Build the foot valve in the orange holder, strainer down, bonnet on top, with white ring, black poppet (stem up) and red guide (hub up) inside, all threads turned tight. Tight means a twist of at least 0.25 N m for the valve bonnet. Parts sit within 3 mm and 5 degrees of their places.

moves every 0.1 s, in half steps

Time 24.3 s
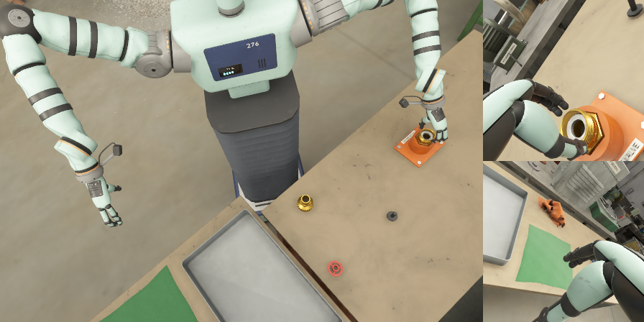C564 R384695311501600500514500401080t513490603i518589604m503590605e359609389 L621755380502600504451497587047t512491605i518431605m503431605e599670459

L497484497
L494474492t500496500i500503500m500503500
L483472472t500491500i500508500m500509500
L471476450498500499500t500498500i500503500m500503500
L460484430498498501500t501495500i500503500m500501500
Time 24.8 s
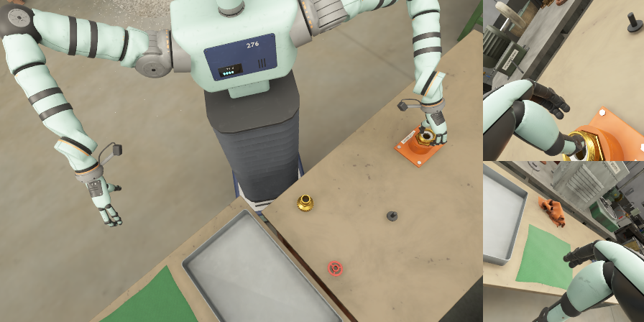C564 R384695311501600500514500401080t513490603i518589604m503590605e359609389 L616750372502600503450498587038t512486605i517436605m503436605e600670457

L453492418t500498500i500502500m500502500
L451498413t500496500i500505500m500505500
L451502413498500501500t500495500i500505500m500505500
L451504413t500498500i500502500m500502500
L448504414498498501500t500495499i500503499m500502499
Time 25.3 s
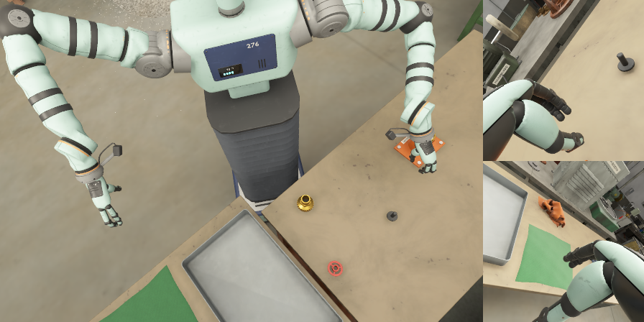C564 R385695311500600500514500401080t513490603i518589604m503590605e359608389 L603751347501600503450498586028t513481605i517440605m503440605e601686440

L448506414t500498500i500502500m500502500
L450510414t500497499i500502500
L451512417498500499500t500496499i500502500m500501500
L453514419496498501500t499500500i500501500
L458516429t500501500
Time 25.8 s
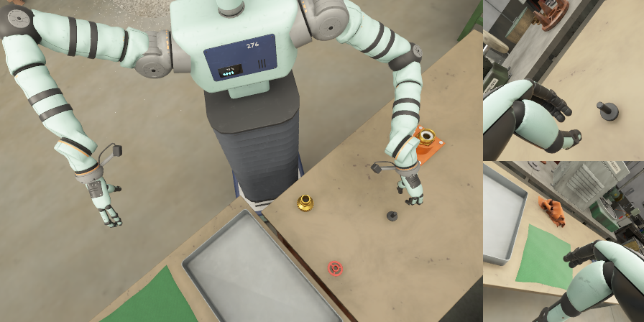C564 R384695310500600500514500401080t513490603i518589604m503590605e359608389 L589755324500600501448499586022t512478604i517443605m503442605e594702418

L464516444i500499500
L476514462
L486512477
L494508492
hold
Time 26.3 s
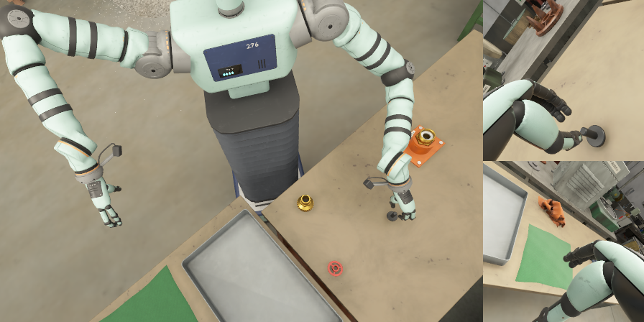C564 R384695310501600500514500401080t513490603i518589604m503590605e359608390 L584759316500600501448500586024t513479604i517442605m503442605e588707408

L501498502
hold
hold
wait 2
L501496504
hold
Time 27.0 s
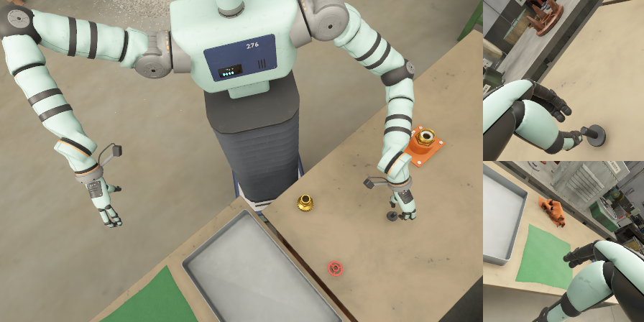C564 R384695310501600500514500401080t513490603i518589604m503590605e359608390 L584759316500600501448500585024t513479604i517442605m503442605e588707408

hold
hold
L502512501
L502526501498500501500
L501532502
L501532502
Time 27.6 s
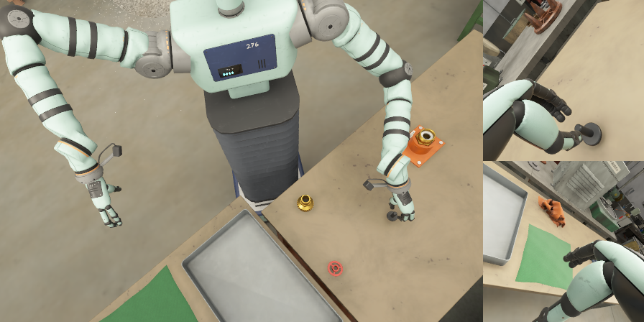C564 R384695310501600500514500401080t513490603i518589604m503590605e359609389 L585764316500600500448500585024t513479604i517442605m503442605e587709409

L501526502
L499520502t500499500i500502500m500502500
L499512502t500497500i500504500m500504500
Lm500504500
L499498502t500497500i500504500m500504500
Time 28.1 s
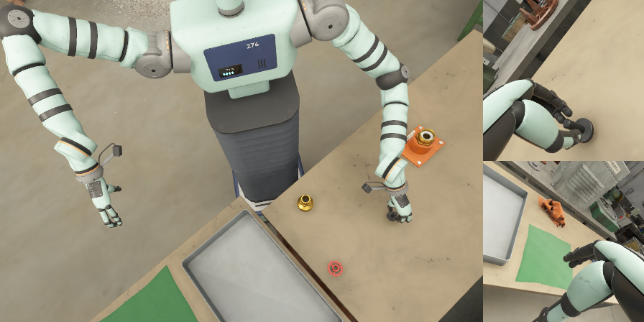C564 R384695310501600500514500401080t513490603i518589604m503590605e359609389 L585769316500600500448500586019t513477604i517445605m503445605e585710408

Lt500497500i500504500m500504500
Li500504500m500504500
Lt500497500i500504500m500505500
Li500504500m500505500
Lt500497500i500504500m500505500
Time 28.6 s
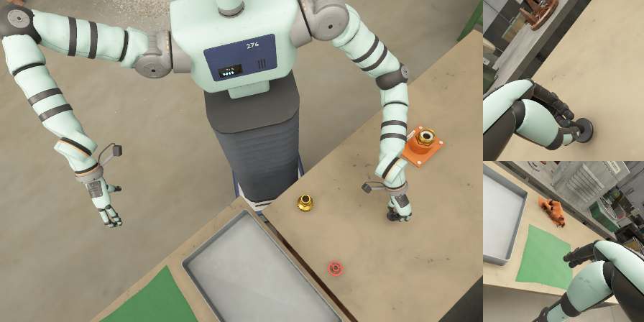C564 R384695310501600500514500401080t513490603i518589604m503590605e359609389 L585769316500600500448500585009t513473604i517451605m503452605e585710408

Lt500497500i500505500m500505500
L501494502t500502500i500505500m500501500
L501486502t500498499i500501499
L501476502t500493498i500503498m500501499e512488501
L504462509t500494499i500500499
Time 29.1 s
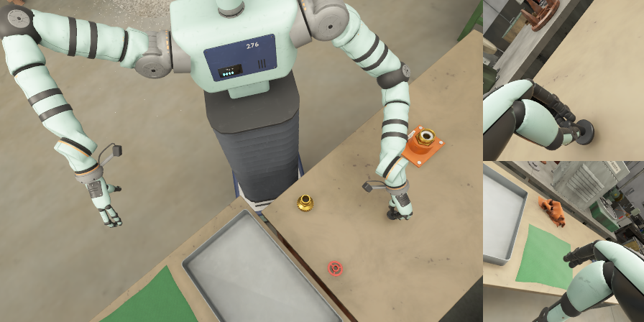C564 R384695311501600500514500401080t513490603i518589604m503590605e359608390 L585767316500600499448500585006t513473604i518454605m503454605e586709408

L509448519
L522440540i500502499m501502499
L533442560t501495499i500504499m501503499
L539450572
L545458580t501494499
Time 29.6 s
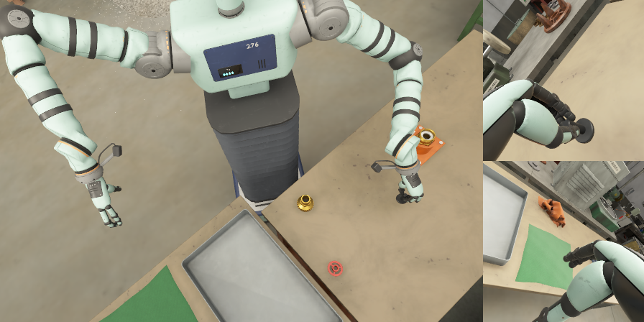C564 R384695311501600500514500401080t513490603i518589604m503590605e359608390 L592753328500600499448501585005t513472604i518454605m504454606e595700421

L547466582502498501500t500494498
L547472582
L548476585
L548478585
L548482585
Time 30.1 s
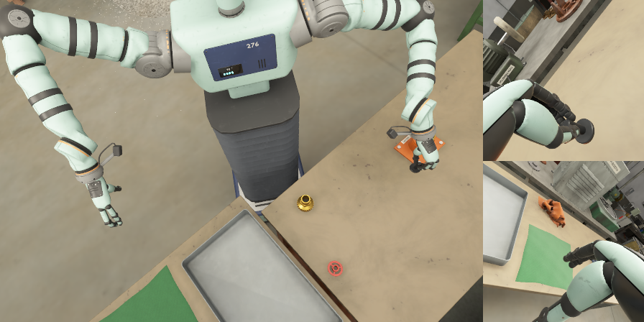C564 R384695311501600500514500401080t513490603i518589604m503590605e359609389 L605745351500600500447500585005t513472604i518454605m504454606e602682442

L547484587
L547488587
L546490584
L541494573
L534498560
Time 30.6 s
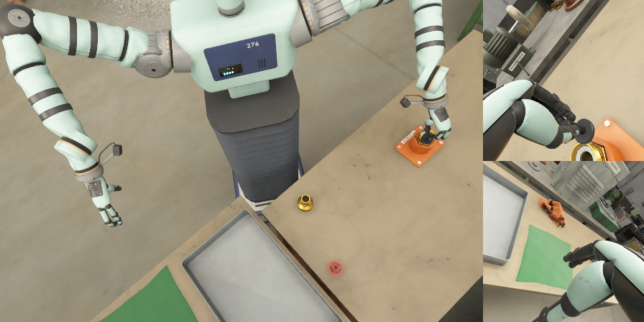C564 R384695311501600500514500401080t513490603i518589604m503590605e359609390 L617743373500600500448500585005t513471604i518454605m504454606e600666459

L525502543
L517506528
L508504515
hold
hold
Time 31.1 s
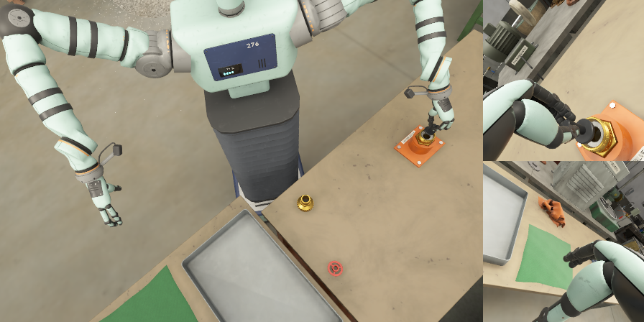C564 R384695311501600500514500401080t513490603i518589604m503590605e359609389 L621744380500600500447500585005t513471604i518454605m504454606e598663463

hold
hold
hold
L499496498
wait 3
L499506502499500498500
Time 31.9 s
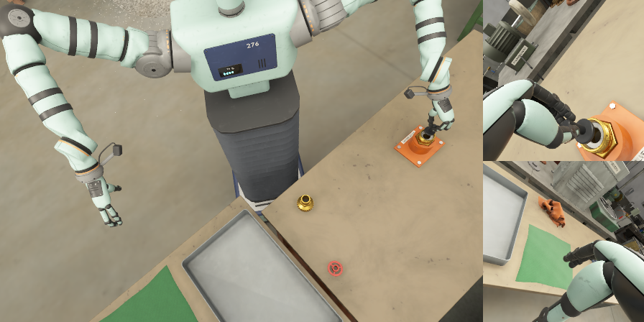C564 R384695311501600500514500401080t513490603i518589604m503590605e359609389 L621744380500600500447500585005t513471604i518454605m504454606e598663463

L498516501497500495500t501494498m500504498
L498522499496500493500
L498524499496500493500
L498520501
L498514499t500495499m500503499
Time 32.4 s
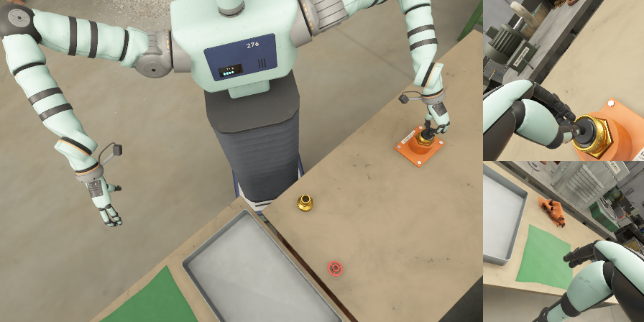C564 R384695311501600500514500401080t513490603i518589604m503590605e359609389 L621750380505600497448505585005t514471604i518454605m504454605e595673465

L500508500t500496499i499503499m500502499
L500502500
hold
L500498500t500497499i500502499
Lt500499500i500501500m500501500
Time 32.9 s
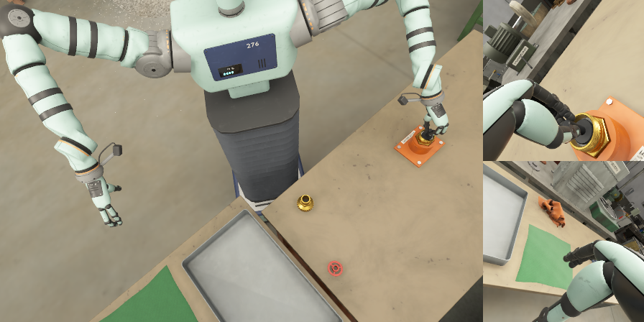C564 R384695311501600500514500401080t513490603i518589604m503590605e359609389 L621751380505600497448505585005t514472604i517453605m503454605e595674465

Lt500501500i500499500m500499500
Lt500501500i500499500m500498500
Lt500502500i500498500m500498500
Lt500503500i500497500m500497500
Lt500506500i500493500m500493500
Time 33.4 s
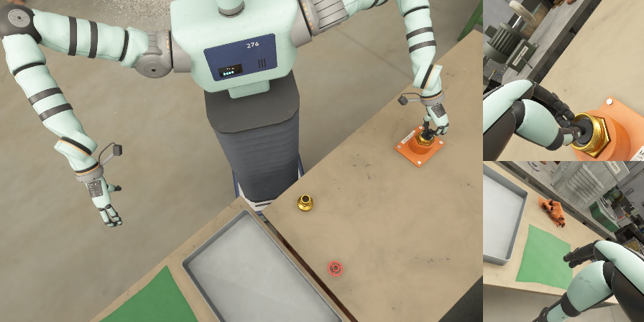C564 R384695311501600500514500401080t513490603i518589604m503590605e359609389 L621751380505600497448505585010t514474604i518451605m503452606e595674465

Lt500505500i500492500m500491500
Lt499502500
L498496499t499499500i500498500m500497500
L498484499t499504500i500494500m500494500
L498468499500502500500t500505500i500494500m500494500
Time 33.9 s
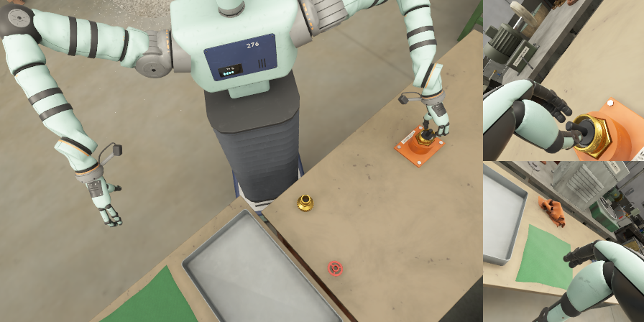C564 R384695311501600500514500401080t513490603i518589604m503590605e359609389 L621749380505600497448505585025t513480604i518442605m503441605e595673465

L495450494502506501500e514448496
L487438486502508501500e517436491
L468444461500508500500e519456478
L448456437499508502500e521488463
L437468423501506502500e525510445
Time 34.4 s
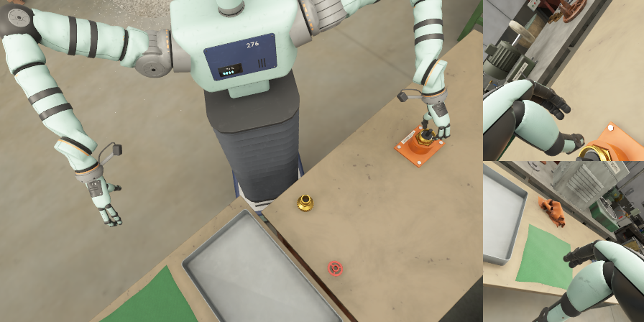C564 R384695311501600500514500401080t513490603i518589604m503590605e359608389 L612736370504600498454504589032t513483604i518438605m503438606e600663460

L434482420502506501500e526520433
L432492418500508500500
L432498420499508502500
L432502420499508502500
L432506420499508502500
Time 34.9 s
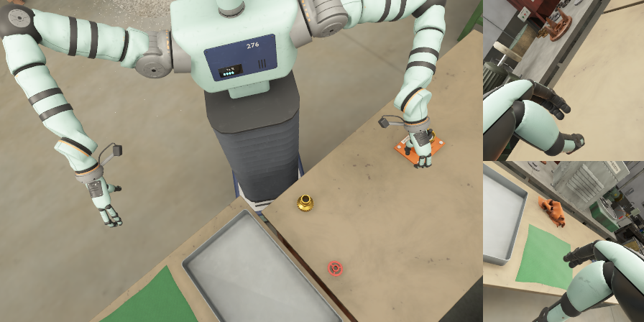C564 R384695311500600500514500401080t513490603i518589604m503590605e359608389 L594736347504600498460503591033t513483604i518438605m503438606e605673440

L431510421499508502500
L431512421499508502500
L432512420499508502500
L430514419499510502500
L431516421499510502500
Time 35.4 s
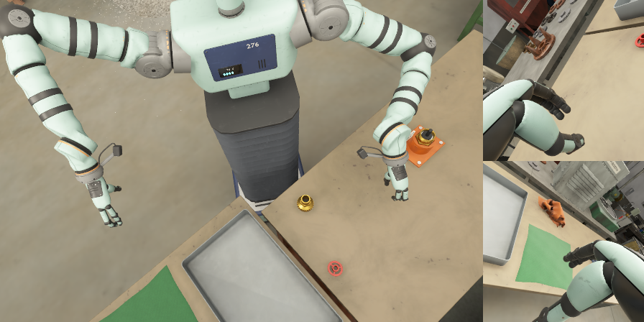C564 R384695311500600500514500401080t513490603i518589604m503590605e359608390 L575740324503600499467502594033t513483604i518438605m503438606e600693417

L433518424499508502500
L435520425499506502500
L435522425499508502500
L435524425499508502500
L435526425499508502500
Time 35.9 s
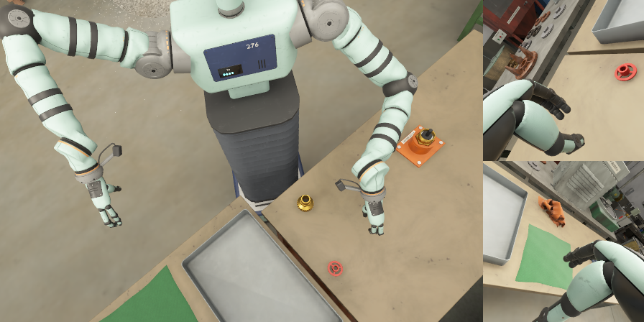C564 R384695310500600500514500401080t513490603i518589604m503590605e359608390 L557747302501600500474500597033t513483604i518438605m503438606e586703394

L437530425498508501500
L436532427498506501500
L438534428500506500500
L439536430500508500500
L449538439499508502500
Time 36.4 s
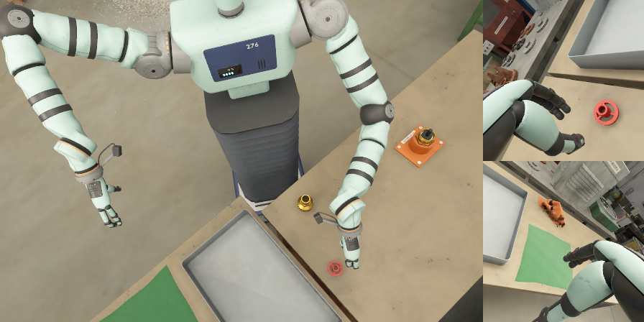C564 R384695310501600500514500401080t513490603i518589604m503590605e359608390 L539757282501600501481499598033t513483604i518438605m503438606e567705373

L460536453497506503500
L474532469498506501500
L486526485
L497516497
hold
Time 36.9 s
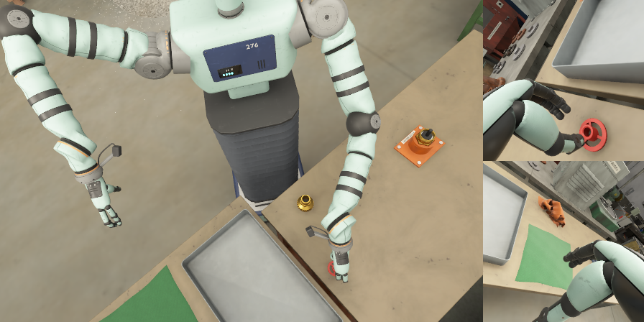C564 R384695310501600500514500401080t513490603i518589604m503590605e359608390 L533764275501600501485500599033t513483604i518438605m503438606e556704366

hold
hold
hold
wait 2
L503498505
hold
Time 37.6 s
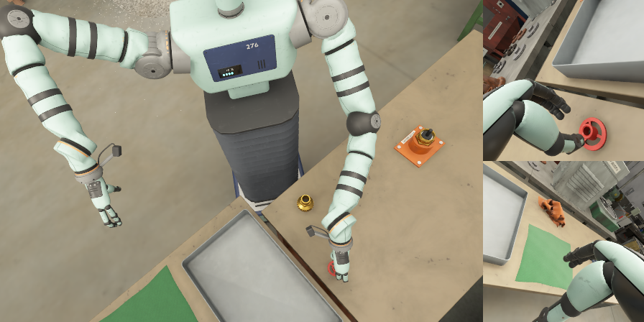C564 R384695310501600500514500401080t513490603i518589604m503590605e359608390 L534764275501600500485500599033t513483604i518438605m503438606e557704366

hold
hold
L501512502
L499526502499502502500
L499532502
L502532501
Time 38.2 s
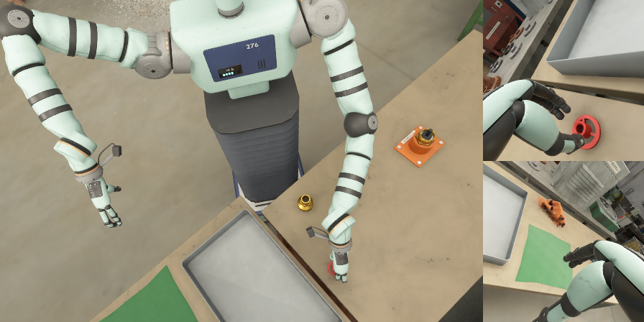C564 R384695310501600500514500401080t513490603i518589604m503590605e359608390 L534769275500600500485500599033t513483604i518438605m503438606e554705366

L501528502
L501520502t500497500i500503500m500503500
L501510502t500492500i500509500m500509500
Lt500495500i500506500m500505500
L501498502t500495499i500503499m500502499
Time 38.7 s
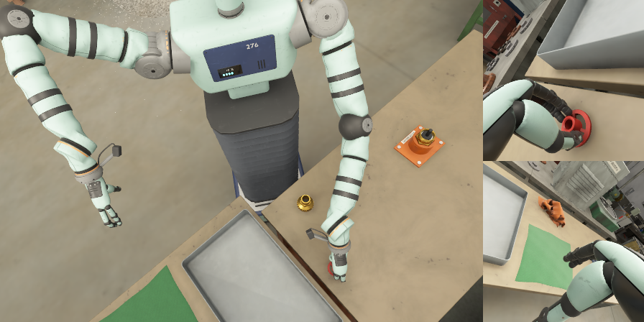C564 R384695310501600500514500401080t513490603i518589604m503590605e359608390 L533775275500600500485500599021t513478604i518444606m503444606e551705365

Lt500499500i500503500m500503500
Lt500497500i500505500m500505500
Li500504500
Lt500499501i500501500m500504500
Lt500497499i500502499m500501499
L501496502t500492498i500505499m500501499
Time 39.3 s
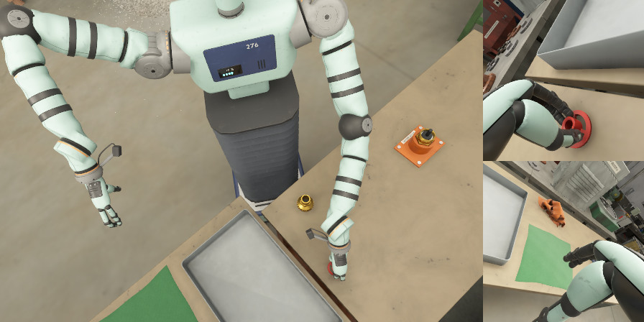C564 R384695310501600500514500401080t513490603i518589604m503590605e359608390 L533775275500600500485500599017t513477605i518447605m503448606e551705365

L501486502500498500500t501491497i500506498m500502498
L503474503500494500500t500493498i500504499m500502499
L507458510500492500500t500493498i499505498m500504499
L515446521500490500500e542500519
L532438539500488500500t501492498i499506498
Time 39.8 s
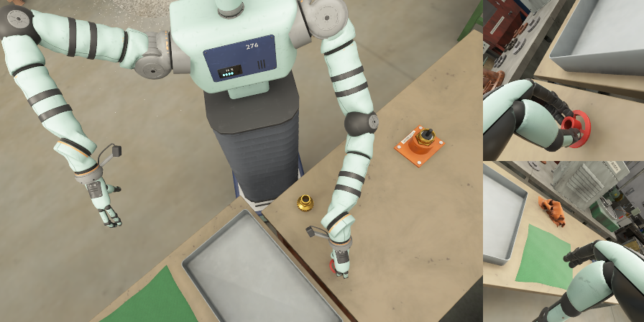C564 R384695310501600500514500401080t513490603i518589604m503590605e359608390 L534768276500600500481500598015t513475604i518448605m503448605e557705368

L550438558500488500500t501490498
L559446569499488502500t501489497i500507498
L563456575502488501500
L565462577502488501500
L564468579502488501500
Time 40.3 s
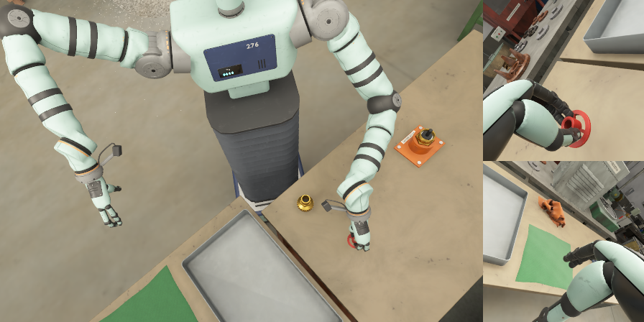C564 R384695311501600500514500401080t513490603i518589604m503590605e359608390 L550753295499600499469501595014t513475604i518448605m503448605e576708385

L566472580502488501500
L568474580502488501500e556484573
L568478580502486501500e553478574
L568480582502486499500
L568480582501488498500
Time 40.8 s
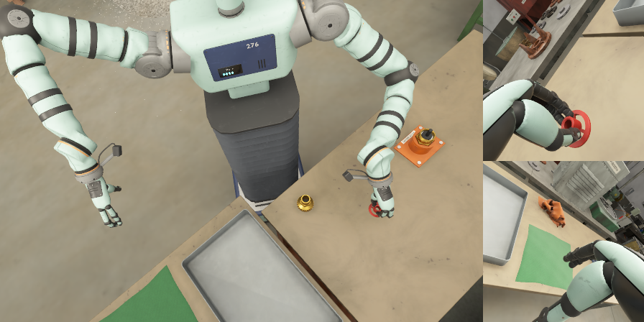C564 R384695311501600500514500401080t513490603i518589604m503590605e359608390 L568746317500600499457500590014t513475604i518448605m503448605e591704406

L569482583500488500500
L568486582502488501500
L568486582502488501500
L568486580502488501500
L568488582502488501500
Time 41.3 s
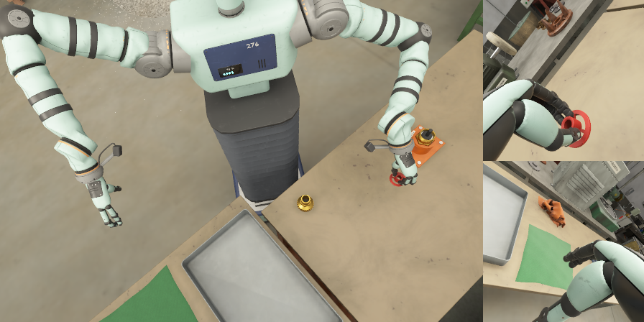C564 R384695311501600500514500401080t513490603i518589604m503590605e359608389 L587742339499600499448500585014t513475604i518448605m503448605e600691430

L569490583501486498500
L568492582501486498500
L566492580500488500500
L568494580500488500500
L568496582502488499500
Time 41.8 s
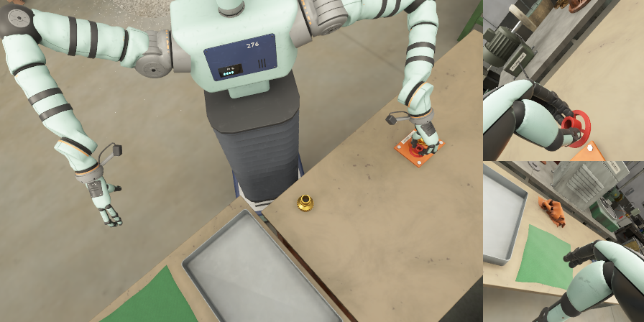C564 R384695311501600500514500401080t513490603i518589604m503590605e359608389 L606741362499600499438500578014t513475604i518448605m503448605e602674451

L564498579502488499500
L557500569501488498500
L548504558501488498500
L534508541500490500500
L522510525500492500500
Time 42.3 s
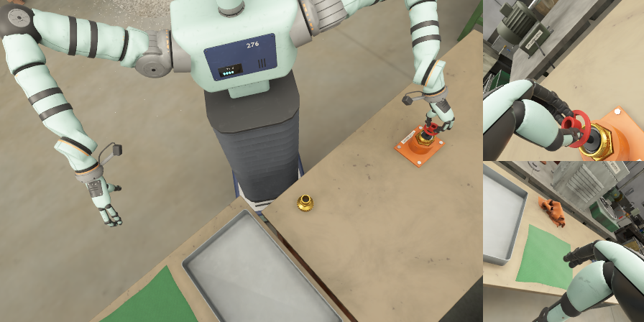C564 R384695311501600500514500401080t513490603i518589604m503590605e359608389 L620742379499600499430500571014t513475604i518448605m503448605e597667464

L509506511
L501500502
hold
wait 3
L499498498
Lm501504498
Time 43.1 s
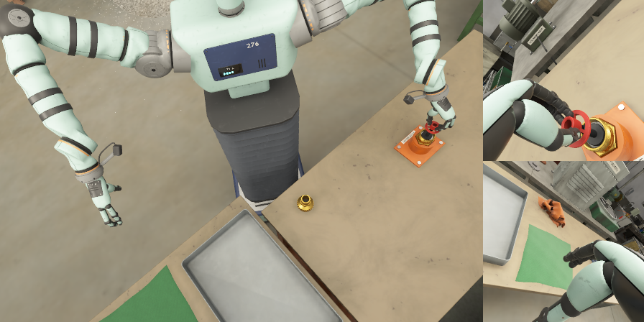C564 R384695311501600500514500401080t513490603i518589604m503590605e359608389 L621743380499600499429500570014t513475604i518448605m503448605e597668464

L498496499
hold
hold
L500504500
L499512498502500499500e504504493
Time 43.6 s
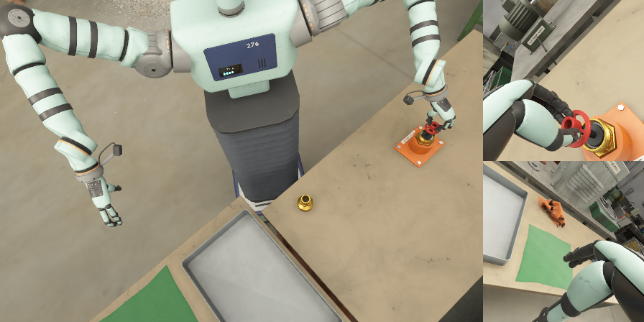C564 R384695311501600500514500401080t513490603i518589604m503590605e359608389 L621743380499600499429500570014t513475604i518448605m504448605e597669464

L499518498
L500522500
L500526500
L500526500
L498522501
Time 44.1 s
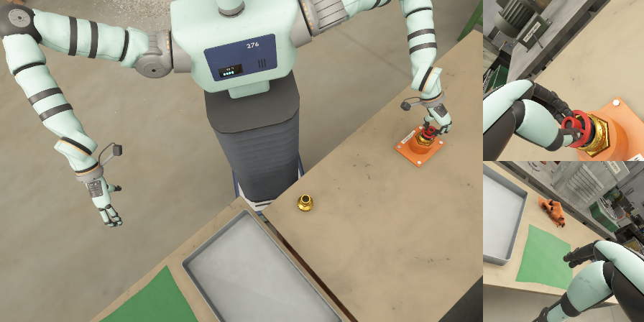C564 R384695311501600500514500401080t513490603i518589604m503590605e359608390 L621750380500600501429500570014t513475604i518448605m504448605e596674462

L498516499
L500510500
L500504500t500492498i499505499m500503499
L499500502t500497500i500502500m500501500
Lt500501500i500499500m500499500
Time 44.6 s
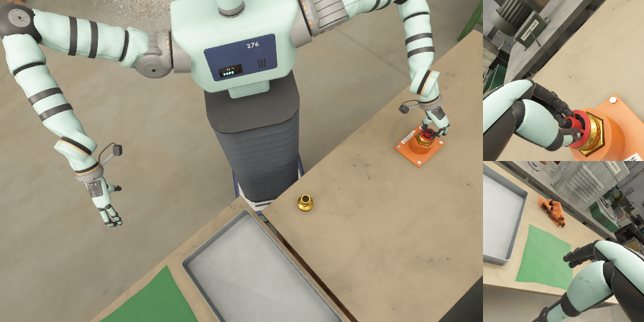C564 R384695311501600500514500401080t513490603i518589604m503590605e359608390 L621753380500600500429500570015t513475604i518448605m503447605e596676462

L500498500t500501500m500499500
Lt500502500i500498500m500498500
Lt500502500i500497500m500497500
Lt500506500i500493500m500493500
Lt500504500
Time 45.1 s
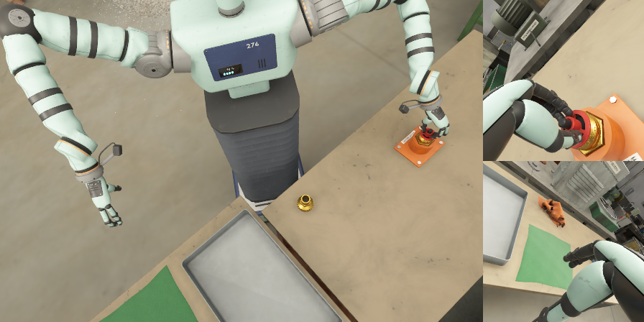C564 R384695311501600500514500401080t513490603i518589604m503590605e359608389 L621754380500600500429500570020t513478605i518445605m503445606e596676462

Lt500503500
hold
L500488500t500504500i500496500m500496500
L498474499t500510500i500491500m500491500
L496456501t500514500i500486500m500486500
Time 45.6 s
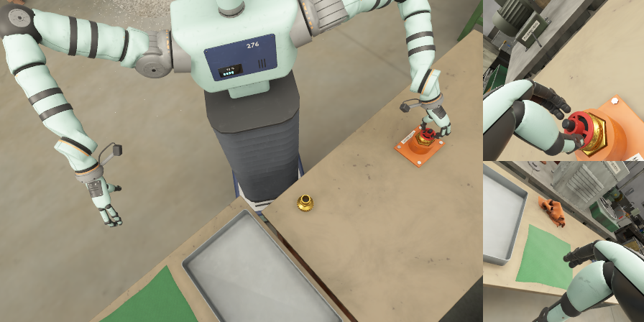C564 R384695311501600500514500401080t513490603i518589604m503590605e359608390 L621751380500600501429500570036t513485605i518436605m503436606e596675462

L492436498500498500500t500517500i500484500m500484500
L472432488
L439440472e510478488
L416454461e514496475
L405472455e516518459
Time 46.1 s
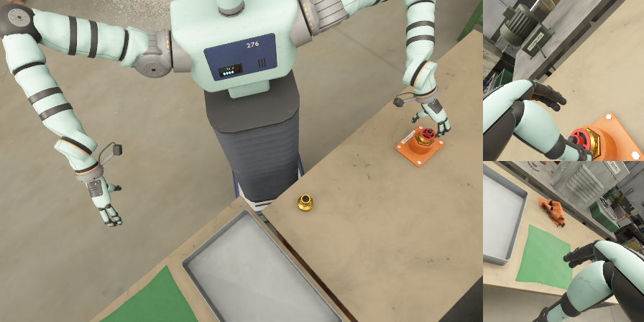C564 R384695311501600500514500401080t513490603i518589604m503590605e359608389 L609736375500600500428500569069t513502605i518421605m503420606e599667461

L401488452e520530445
L401496452
L401502454499498502500
L401508454
L401510454
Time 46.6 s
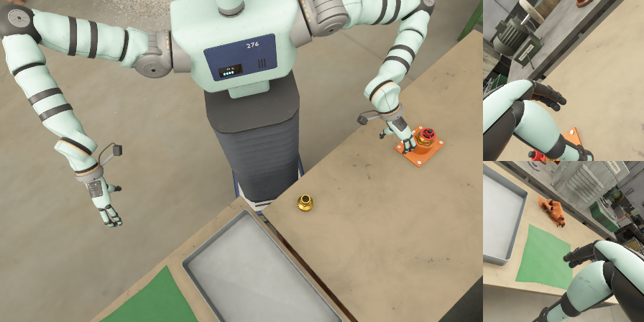C564 R384695311500600500514500401080t513490603i518589604m503590605e359608389 L582736362501600500427500568069t513502605i518421605m503420606e601684443

L401512454
L401514454
L401516454500500500500
L403518455
L402522457
